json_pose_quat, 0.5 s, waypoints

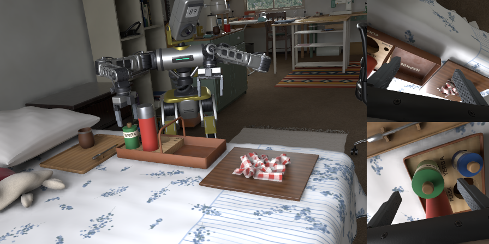R 549 -269 170, 0 0 -100, -84 55 0, 100. L 436 118 222, 33 -8 -94, 25 97 0, 94. Base. Camera 2136 26 641, -95 -3 -30, 0 99 -11
{"right": {"position": [0.549, -0.269, 0.170], "rotation": [0.000, -0.477, 0.879, 0.000], "gripper": 0.100}, "left": {"position": [0.436, 0.118, 0.222], "rotation": [0.172, 0.124, 0.977, -0.021], "gripper": 0.094}, "base": [0.000, 0.000, 0.000]}

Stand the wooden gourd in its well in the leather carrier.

{"right": {"position": [0.502, -0.350, 0.186], "rotation": [0.000, -0.383, 0.924, -0.001]}}
